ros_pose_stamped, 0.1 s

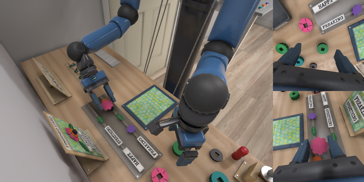R 504 6 59, 7 71 -70, 100 -10 0, 51. L 481 310 119, 1 0 -100, -69 -73 0, 94. Camera 709 342 556, -50 -44 -74, -68 73 3
right_pose: {position: {x: 0.5042, y: 0.0056, z: 0.0588}, orientation: {x: -0.684, y: -0.619, z: -0.286, w: 0.261}}
right_gripper: {position: 0.0510}
left_pose: {position: {x: 0.4812, y: 0.3098, z: 0.1189}, orientation: {x: -0.929, y: 0.369, z: -0.003, w: 0.001}}
left_gripper: {position: 0.0940}

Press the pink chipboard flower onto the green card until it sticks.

right_pose: {position: {x: 0.4704, y: 0.0399, z: 0.0587}, orientation: {x: -0.683, y: -0.618, z: -0.287, w: 0.263}}
right_gripper: {position: 0.0461}
left_pose: {position: {x: 0.4813, y: 0.3098, z: 0.1188}, orientation: {x: -0.929, y: 0.369, z: -0.003, w: 0.001}}
